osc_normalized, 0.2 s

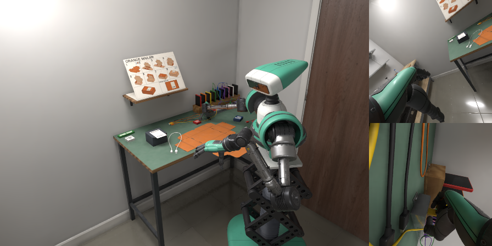R 323 -830 890, -65 -58 -49, 63 -77 9, 11, tips 16 29 106, 18 66 107, 7 43 70, -10 40 62, -21 40 57. L 370 342 1129, 24 -13 -96, -84 46 -27, 96, tips 15 12 123, 21 -106 124, 4 -106 125, -13 -107 122, -28 -104 102. Base. Camera 398 1321 1763, 7 -91 -42, -100 -6 -4

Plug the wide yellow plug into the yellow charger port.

[0.020, 0.015, 0.019, 0.000, 0.000, 0.000, 0.54, 0.004, -0.015, 0.001, 0.000, 0.000, 0.000, 0.000, -0.001, 0.021, 0.001, 0.000, 0.018, 0.000, 0.000, 0.000, 0.000, 0.000, 0.000, 0.000, 0.000, 0.000, -1.00, 0.000, 0.000, 0.000, 0.000, 0.000, 0.000, 0.000, 0.000, 0.000, 0.000, 0.000, 0.000, 0.000, 0.000, 0.000, 0.000, 0.000, 0.000]
